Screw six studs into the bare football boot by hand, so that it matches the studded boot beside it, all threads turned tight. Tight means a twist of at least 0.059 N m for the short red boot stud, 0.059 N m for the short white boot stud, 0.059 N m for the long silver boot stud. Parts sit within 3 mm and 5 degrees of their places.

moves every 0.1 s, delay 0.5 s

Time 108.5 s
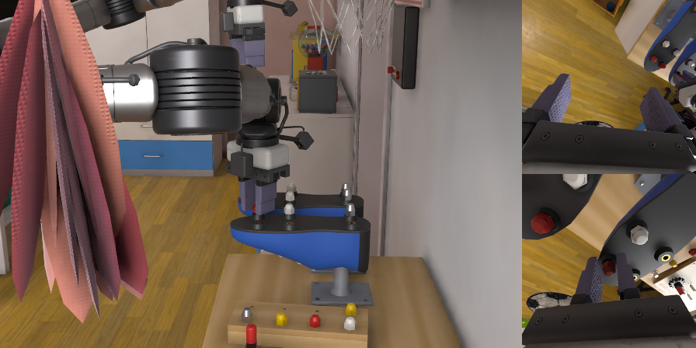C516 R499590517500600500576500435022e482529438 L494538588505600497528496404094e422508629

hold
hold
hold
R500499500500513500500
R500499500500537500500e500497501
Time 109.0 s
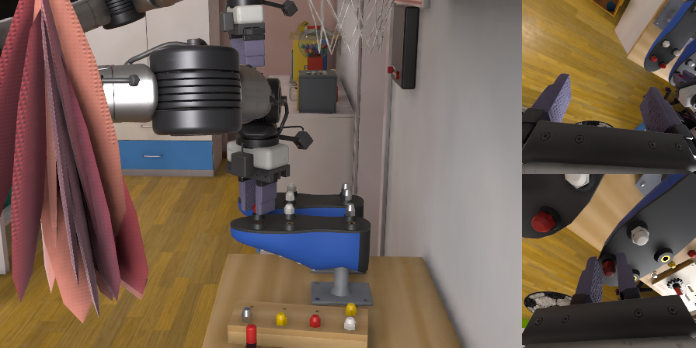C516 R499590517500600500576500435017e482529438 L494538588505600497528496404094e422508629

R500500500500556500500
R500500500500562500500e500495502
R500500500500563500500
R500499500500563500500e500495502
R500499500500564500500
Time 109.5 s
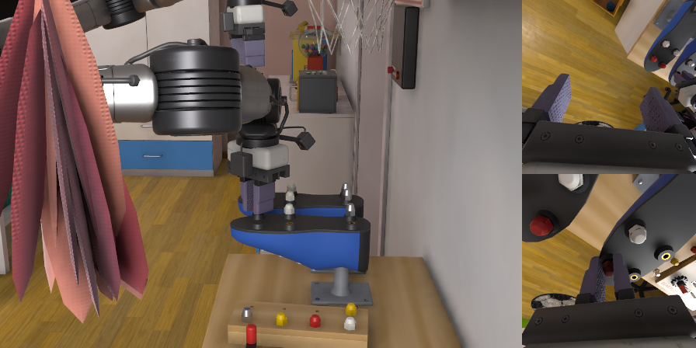C516 R499590517500600500560500420015e482529438 L494538588505600497528496404094e422508629

R500499500500564500500e500496502
R500499501500564500500
R500500501500564500500e500496503
R500500501500563500500
R500500501500563500500e499494500
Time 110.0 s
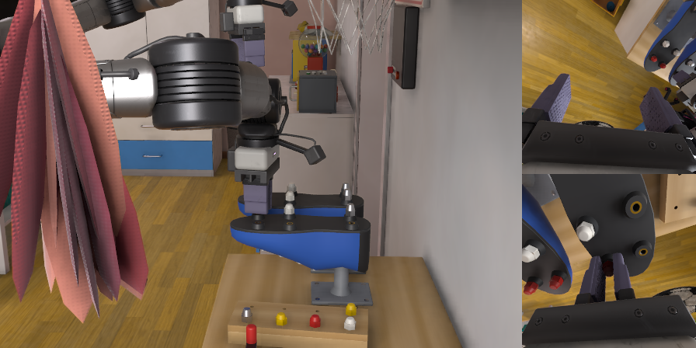C516 R499590517500600500456500410015e482527439 L493538588505600497528496404094e422508630

R501500501500563500500
R501500501500563500500
R501500501500563500500e500496502
R501499501500563500500
R501499501500564500500e500494503
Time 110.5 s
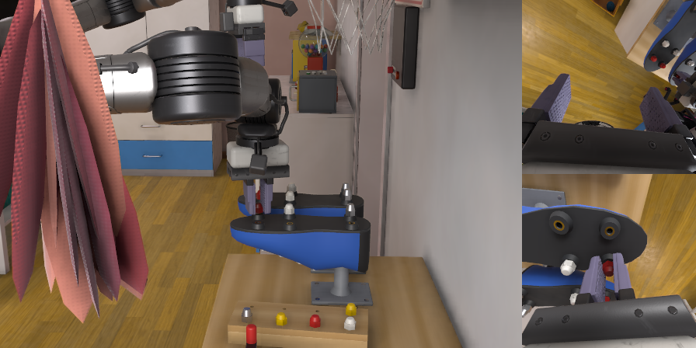C516 R499590517500600500401500490015e482525439 L494538588505600497528496404094e422508629

R501499501500564500500
R501500501500564500500e499492502
R501500500500564499500
R501500500500563499500
R501500500500563500500e499493502
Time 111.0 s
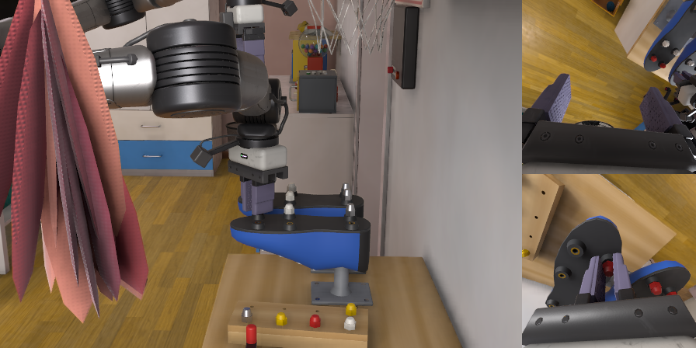C516 R499591517500600500457500590015e482523440 L493538588505600497528496404094e422508630

R501500500500560500500
R501499500500553500500
R501499500500538500500
R501499500500519499500
hold
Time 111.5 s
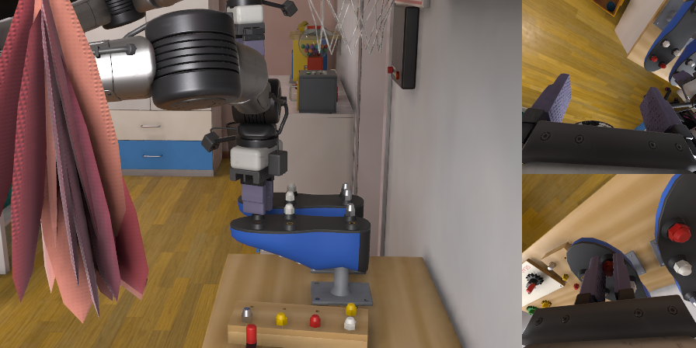C516 R499591517500600500562500578015e482520441 L493538588505600497528496404094e422508630

R501499500500501500500
hold
hold
R501499500500499500510
R501499500500500500508
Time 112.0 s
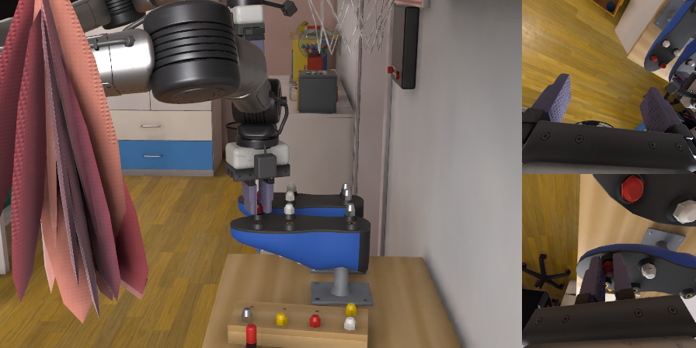C516 R499591517500600500594500534015e482518441 L493538588505600497528496404094e422508629

hold
hold
hold
hold
R499501500500490500500
R500501500500473500500e500500500
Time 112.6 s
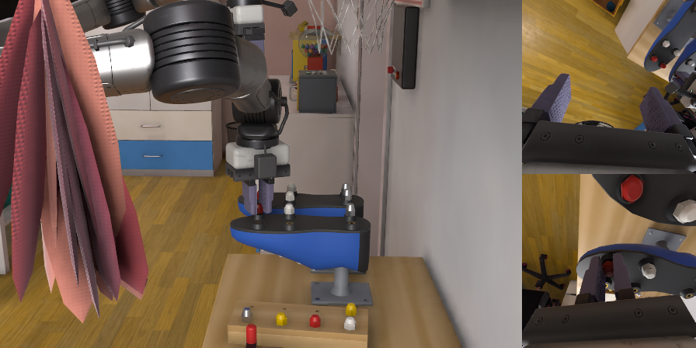C516 R499591517500600500594500533018e482518441 L493538588505600497528496404094e422508629

R500500500500456500500
R500500500500445500500
R500500500500439500500e501507498
R500500500500437500500
R500500500500437500500e500503497
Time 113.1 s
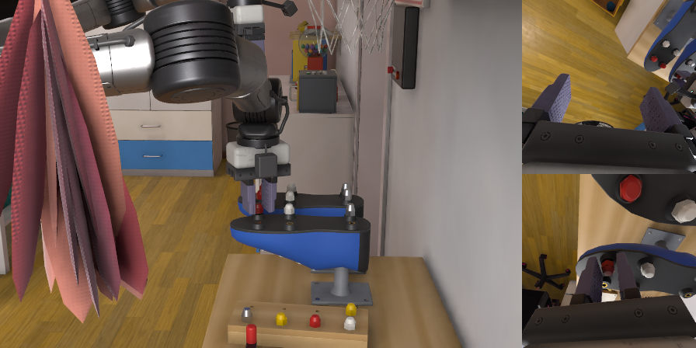C516 R499590517500600500591500542023e482519441 L494538588505600497528496404094e422508629

R500501500500436500500
R500500500500436500500
R500500500500437500500e500504497
R500499500500437500500
R500500500500436500500
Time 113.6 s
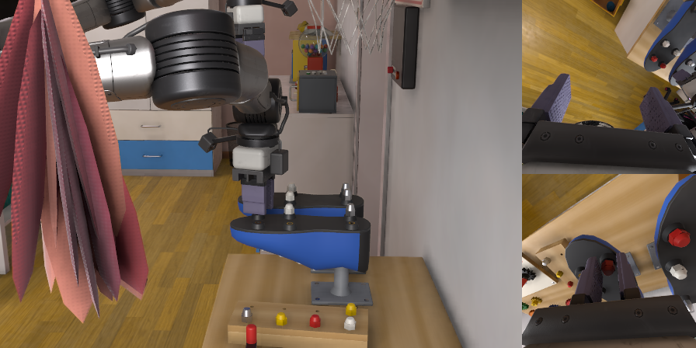C516 R499590517500600500525500597023e482521440 L493538588505600497528496404094e422508630

R500500500500437500500e500503498
R500501500500436500500
R500500500500436500500
R500500500500436500500e500503498
R500499500500437500500
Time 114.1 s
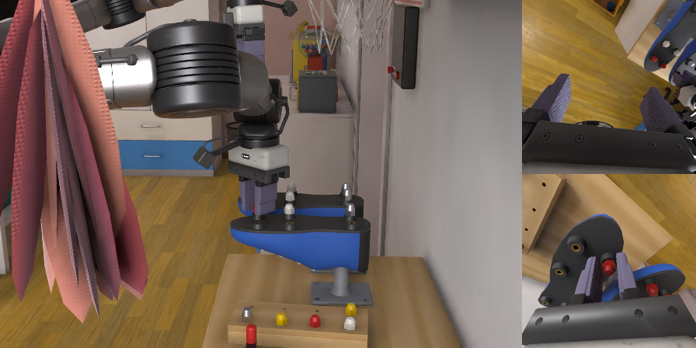C516 R499590517500600500424500564023e482524440 L494538588505600497528496404094e422508629

R500500500500436500500
R500501500500437500500e500502499
R500500500500437500500
R500500500500437500500
R500500500500436500500e500503499
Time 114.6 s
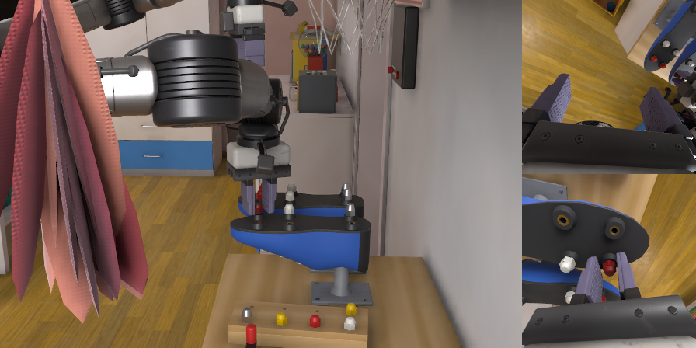C516 R499591517500600500408500460023e482526439 L494538588505600497528496404094e422508629

R500500500500436500500
R500499500500436500500e500500500
R500500500500450500500
R500500500501474500500
hold
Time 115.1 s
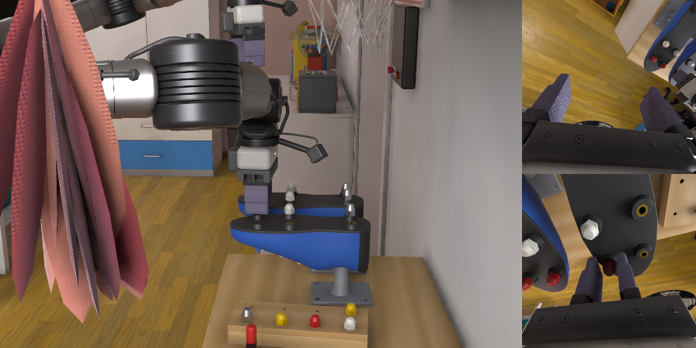C516 R499591517500600500507500400023e482528439 L494538588505600497528496404094e422508629

hold
hold
R501500500500500500488
hold
R500500500
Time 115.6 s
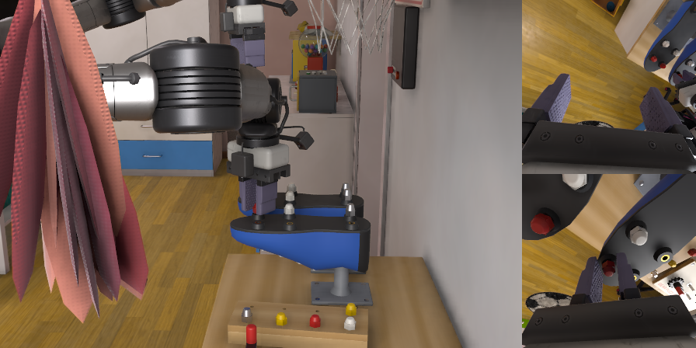C516 R499591517500600500576500435023e482529438 L494538588505600497528496404094e422508630

hold
hold
hold
hold
hold
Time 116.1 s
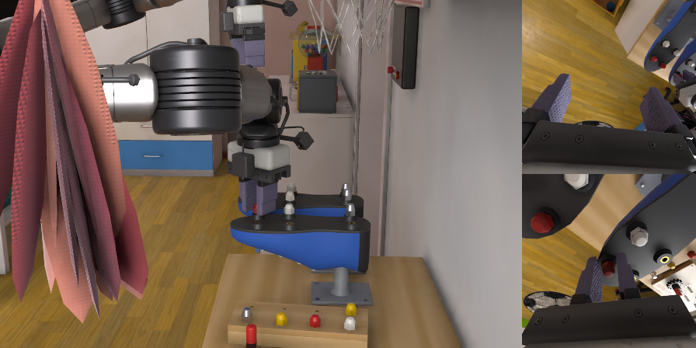C516 R499591517500600500576500435023e482529438 L494538588505600497528496404094e422508630

R500500500499513500500
R500500500499537500500e500498502
R500500500500556500500
R500500500500562500500e500495502
R500500500500564500500
R500500500500564500500
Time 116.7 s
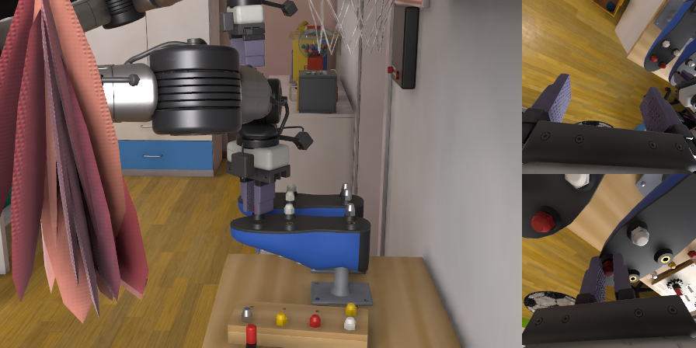C516 R499591517500600500572500431015e482529438 L493538588505600497528496404094e422508630

R500500500500564500500e500496502
R500500500500563500500
R500500501500563500500
R500500501500563500500e500496503
R500500501500563500500
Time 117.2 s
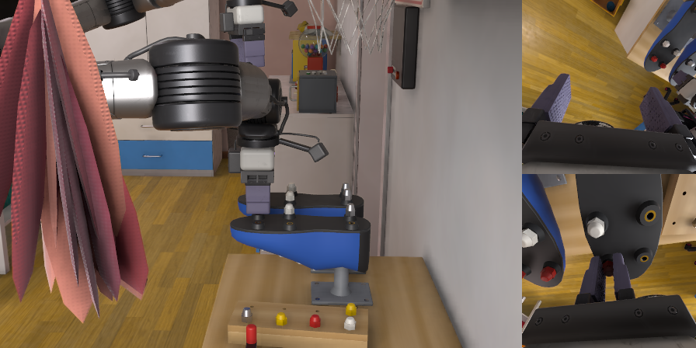C516 R499591517500600500487500401015e482527439 L493538588505600497528496404094e422508630

R500500501500563500500
R500500501500563500500e500497502
R501500501500563500500
R501500501500564500500e499493501
R501500501500564500500
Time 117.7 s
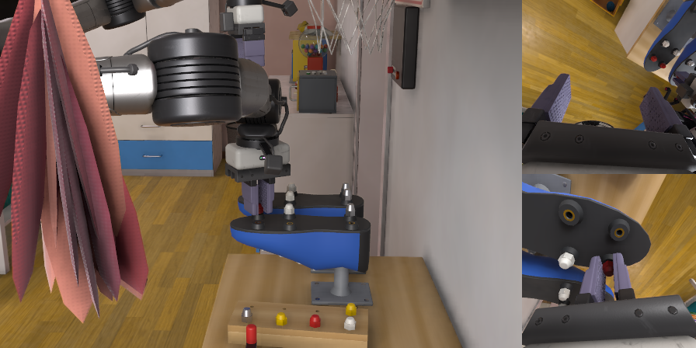C516 R499591517500600500402500479015e482525439 L494538588505600497528496404094e422508629

R501500501500564500500
R501500501500564500500e500496503
R501500501500563500500
R501500501501563500500e499491502
R501500500501563500500
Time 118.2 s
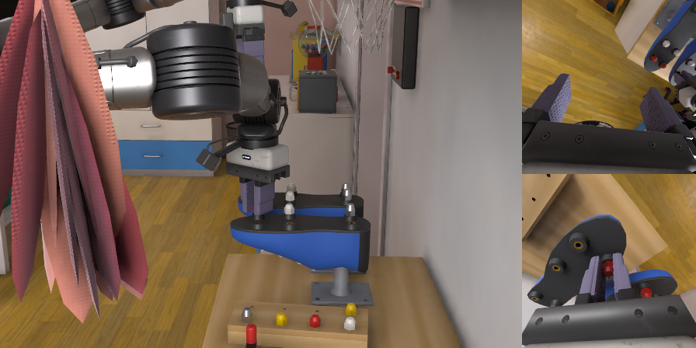C516 R499591517500600500430500571015e482524439 L493539588505600497528496404094e422508630

R501500500500564500500
R501500500500560500500
R501500500500553500500e499493502
R501500500500538500500
R501500500500519500500
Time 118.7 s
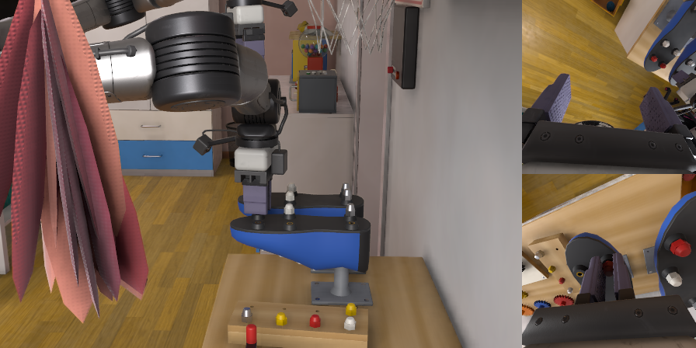C516 R499591517500600500543500590015e482520441 L493538588505600497528496404094e422508629

hold
hold
R501500500500499500510
R501500500500499500508
hold
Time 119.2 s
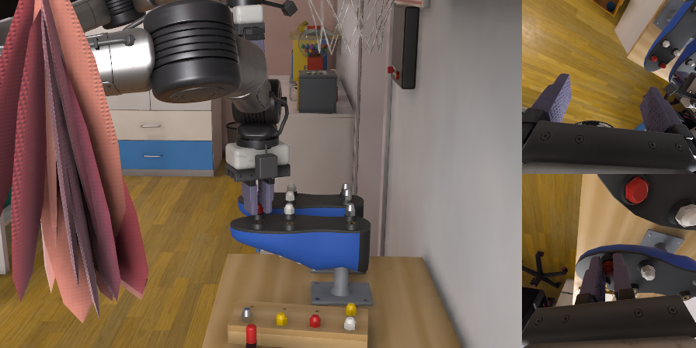C516 R499591517500600500594500535015e482518442 L493538588505600497528496404094e422508629

hold
hold
R499500500500500500500
R499500500500497500500
R500500500500482500500
R500500500500465500500
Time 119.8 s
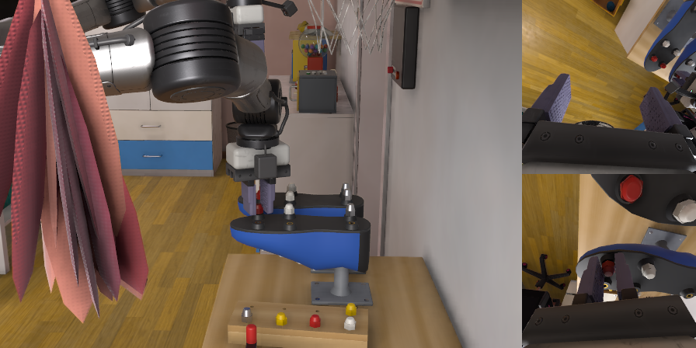C516 R499591517500600500594500533023e481518442 L493538588505600497528496404094e422508629

R500500500500450500500e501505499
R500500500500441500500
R500500500500437500500e500503497
R500500500500437500500
R500500500500437500500
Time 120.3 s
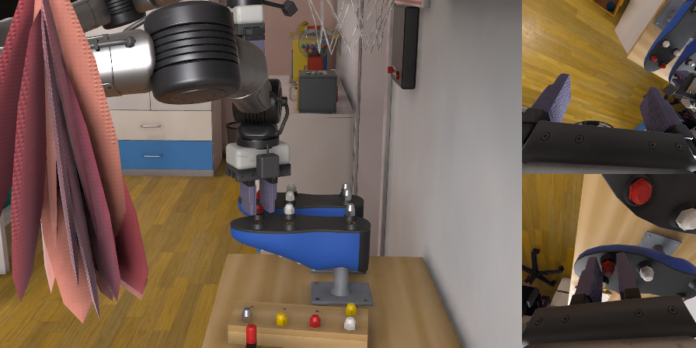C516 R499591517500600500584500555023e482519441 L494538588505600497528496404094e422508629

R500500500500436500500e501507499
R500501499500437500500
R500499500500437500500e500502498
R500500500500437500500
R500500500500436500500
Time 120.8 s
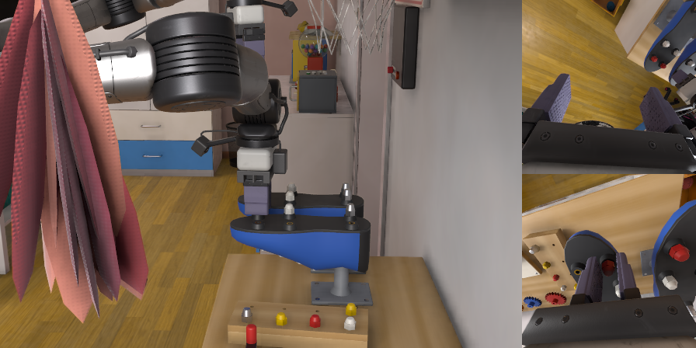C516 R499591517500600500503500600023e482521440 L493538588505600497528496404094e422508630

R500501500500437500500e500503499
R500500500500437500500
R500499501500436500500
R500500500500436500500e500502499
R500500500500437500500
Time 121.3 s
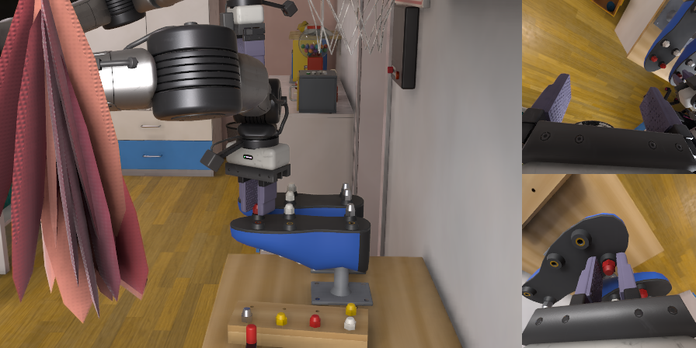C516 R499591517500600500407500536023e482525439 L494538588505600497528496404094e422508629

R500500500500437500500
R500500500500437500500e500502499
R500500500500437499500
R500500500500436499500
R500501500500436500500e500502499
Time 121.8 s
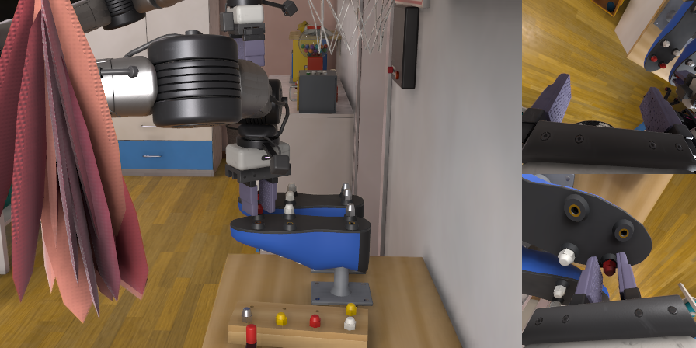C516 R499591517500600500427500432023e482526439 L494538588505600497528496404094e422509629

R500500500500436500500
R500499500500441500500
R500500500500462500500
R500500500500484500500
hold
